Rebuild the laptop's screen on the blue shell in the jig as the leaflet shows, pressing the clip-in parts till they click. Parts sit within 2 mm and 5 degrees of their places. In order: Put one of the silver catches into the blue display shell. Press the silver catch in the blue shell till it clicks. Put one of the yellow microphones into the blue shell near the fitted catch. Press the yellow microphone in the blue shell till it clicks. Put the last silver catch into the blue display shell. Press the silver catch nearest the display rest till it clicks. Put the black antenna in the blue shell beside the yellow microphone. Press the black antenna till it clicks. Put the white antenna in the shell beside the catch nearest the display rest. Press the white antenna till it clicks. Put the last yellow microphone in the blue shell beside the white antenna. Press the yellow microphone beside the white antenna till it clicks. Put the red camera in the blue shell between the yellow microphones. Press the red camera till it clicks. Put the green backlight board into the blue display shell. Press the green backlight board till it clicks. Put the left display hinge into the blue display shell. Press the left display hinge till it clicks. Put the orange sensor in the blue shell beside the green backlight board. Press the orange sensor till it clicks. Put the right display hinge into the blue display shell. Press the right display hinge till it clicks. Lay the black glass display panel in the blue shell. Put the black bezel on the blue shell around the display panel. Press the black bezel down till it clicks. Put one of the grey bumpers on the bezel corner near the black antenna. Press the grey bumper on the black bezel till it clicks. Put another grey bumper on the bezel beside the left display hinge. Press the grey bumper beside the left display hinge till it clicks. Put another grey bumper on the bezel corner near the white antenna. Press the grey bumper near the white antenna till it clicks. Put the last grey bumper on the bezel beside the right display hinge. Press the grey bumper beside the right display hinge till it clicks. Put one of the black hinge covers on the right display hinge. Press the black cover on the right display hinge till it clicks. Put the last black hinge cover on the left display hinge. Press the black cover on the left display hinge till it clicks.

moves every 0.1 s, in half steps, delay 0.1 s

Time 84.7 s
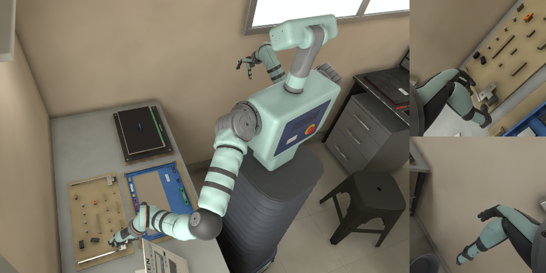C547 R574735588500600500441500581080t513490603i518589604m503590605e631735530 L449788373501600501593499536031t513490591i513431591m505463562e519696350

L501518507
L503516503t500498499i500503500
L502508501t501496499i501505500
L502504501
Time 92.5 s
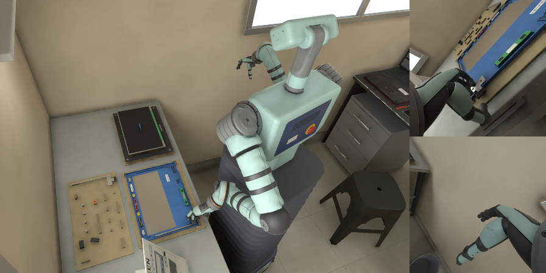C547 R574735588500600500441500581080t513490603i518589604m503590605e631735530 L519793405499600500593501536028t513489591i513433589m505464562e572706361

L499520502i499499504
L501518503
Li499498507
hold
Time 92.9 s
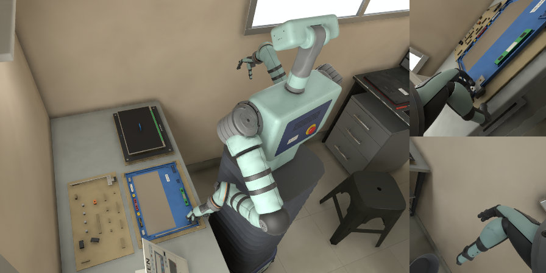C547 R575735588500600500441500581080t513490603i518589604m503590605e631735530 L519794404498600499593502536028t513489591i514433587m505464562e571707361

Li499498508
L501514503
L501502503i499497508
L497486501t500497500i499501505
L475470502502502496500t501491500i501507501
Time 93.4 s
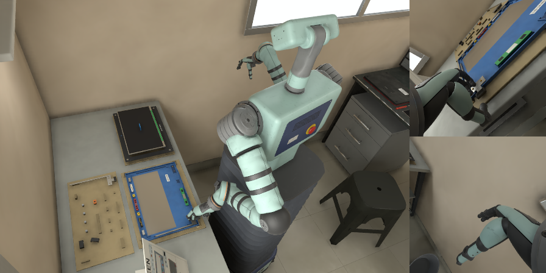C547 R575735588500600500441500581080t513490603i518589604m503590605e631735530 L520793405498600499593502536028t513489591i513433591m505464562e572706361

L448458504504502500500t502488500i501507498
L423468506506500501500i501505498e453510484
L404486506508500501500i501507499e433526489
L395496507507500503500t500497500e429532493
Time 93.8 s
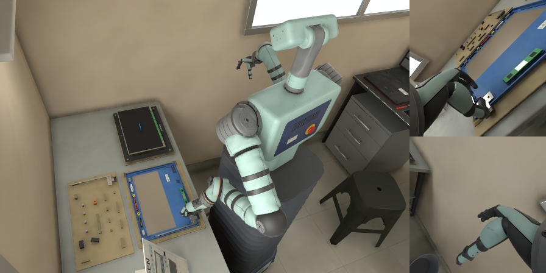C547 R574735588500600500441500581080t513490603i518589604m503590605e631735530 L507786406498600503593500536013t514477591i514440592m505464562e563708357

L394498509507500503500t499501500i500502499e426532499
L393498510507500503500t499503499i500504498m500500499e423528502
L396498509507500503500t500502500i500502500m501500500e422522503
L397498508507500503500t500501500i500501500m500500501e423518506
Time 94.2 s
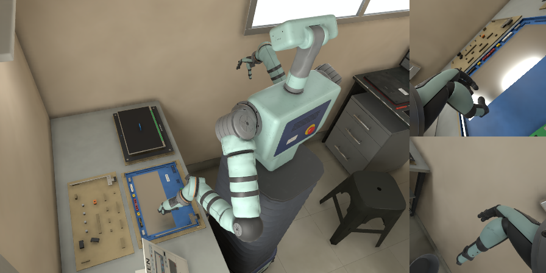C547 R574735588500600500441500581080t513490603i518589604m503590605e631735530 L486787408497600509593500536010t514477591i514444591m505464562e550713357

L397498508508500506500t500497499i500502499m500500499e423514508
L397496508508500506500t500499500i500501500m499500500e424510511
L396496509507500503500t500498499i500502499m500500499e424508515
L398498510507500503500t501499501i500499501m500500501e424506519
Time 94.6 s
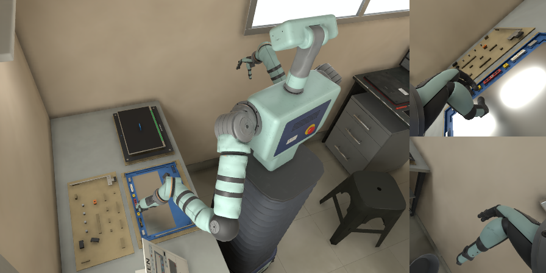C547 R574735588500600500441500581080t513490603i518589604m503590605e631735530 L460787410494599515593500536008t514476590i515447591m505464562e528717360

L398498508507500503500e425502522
L397496508507500503500e426500525
L398496508507500505500e428500530
L400496509507500505500e431498533
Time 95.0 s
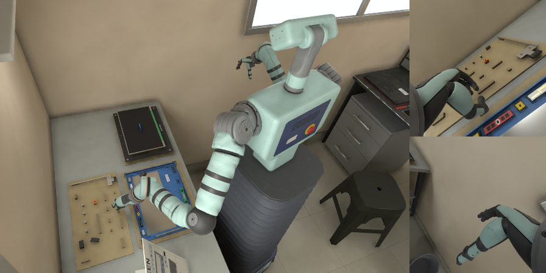C547 R574735588500600500441500581080t513490603i518589604m503590605e631735530 L439787412493598521593499536008t515475591i515446592m505464562e515717364

L404496506507498503500e434496537
L419496506507498503500e444496535
L437496505505500504500
L455496502
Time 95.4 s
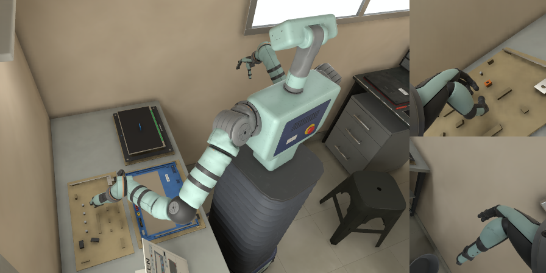C547 R574735588500600500441500581080t513490603i518589604m503590605e631735530 L418787414490596526593499536008t515475591i515446592m505464562e501716372

L473498501502500501500
L488496502
hold
L503496499
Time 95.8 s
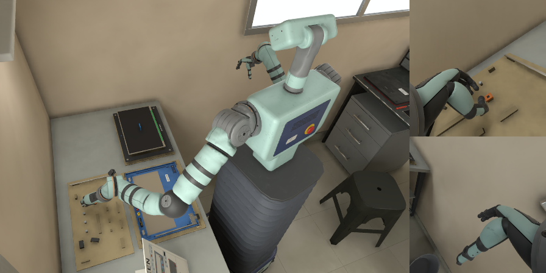C547 R574735588500600500441500581080t513490603i518589604m503590605e631735530 L410787414490596528593500536008t515475591i515446592m505464562e495715376

hold
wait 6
L506494501
hold
hold
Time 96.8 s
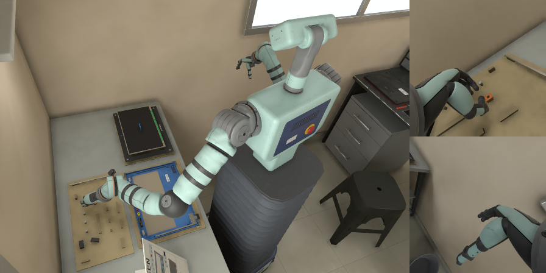C547 R574735588500600500441500581080t513490603i518589604m503590605e631735530 L411787414490596528593500536008t515475591i515446592m505464562e496715375

hold
L500508511499502502500
L498520519
L498520514500502500500
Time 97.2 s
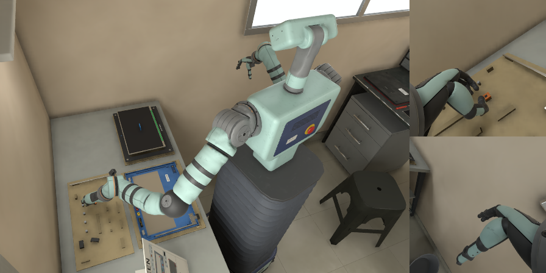C547 R574735588500600500441500581080t513490603i518589604m503590605e631735530 L411789416489596527594500535008t515475591i515446592m505464562e496716376

L501516507t500498500i500503500
L502508501t500496500i500505500
L502502501
Lt500497500i501505500
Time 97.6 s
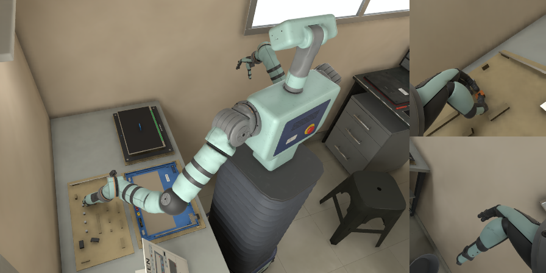C547 R574735588500600500441500581080t513490603i518589604m503590605e631735530 L410792417490596528594500535004t515473591i515449592m505464562e495719380

Li501505500
L503496499t500502499i500501499
Lt500499498i500502498m500500498
Lm500500497
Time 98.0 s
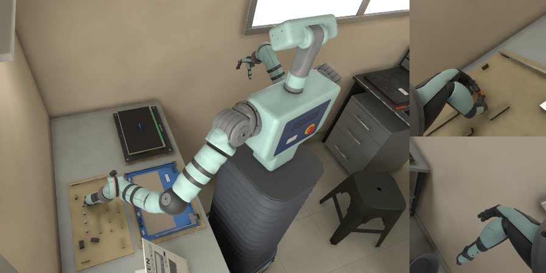C547 R574735588500600500441500581080t513490603i518589604m503590605e631735530 L410792417490596528594500535003t515473591i515452592m505464562e495719380

Lt500496498i500503499
Lt500497499m500500497
hold
L503494499m500500497
